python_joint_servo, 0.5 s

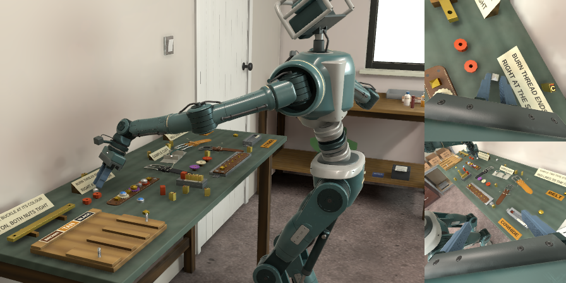R joints -48 47 79 129 -57 91 -45, 246 -369 258, 44 65 -62, 83 -56 -1, 110. L joints 71 38 -82 47 -130 63 73, 655 465 31, 34 42 -84, 79 -61 1, 20. Torso joints 403. Base. Camera -356 1813 632, 39 -88 -27, -92 -40 0
right.servo_j([-0.829, 0.817, 1.381, 2.258, -0.988, 1.593, -0.786])
right.gripper.move(0.110)
left.servo_j([1.233, 0.661, -1.423, 0.822, -2.276, 1.104, 1.269])
left.gripper.move(0.020)
torso.move(0.403)
base.move(0.000, 0.000, 0.000)

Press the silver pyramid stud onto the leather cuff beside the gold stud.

left.servo_j([1.218, 0.616, -1.419, 0.717, -2.267, 1.049, 1.227])
